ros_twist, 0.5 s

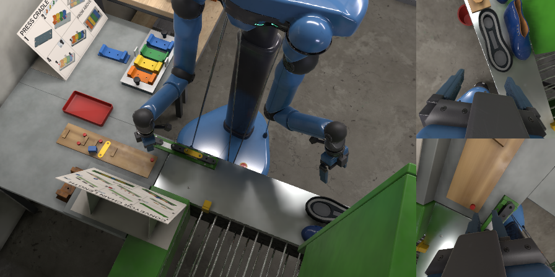R 438 -188 82, 2 1 -100, -63 -78 -2, 29. L 195 511 195, 13 35 -93, 93 -36 0, 94. Base. Camera 930 333 1589, -39 -20 -90, -51 86 4

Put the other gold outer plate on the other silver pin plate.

right_twist: {linear: {x: 0.077, y: -0.157, z: -0.001}, angular: {x: -0.01, y: 0.03, z: 0.69}}
right_gripper: {position: 0.029}
left_twist: {linear: {x: 0.000, y: 0.000, z: 0.000}, angular: {x: 0.00, y: 0.00, z: 0.00}}
left_gripper: {position: 0.094}
cmd_vel: {linear: {x: 0.000, y: 0.000}, angular: {z: 0.000}}
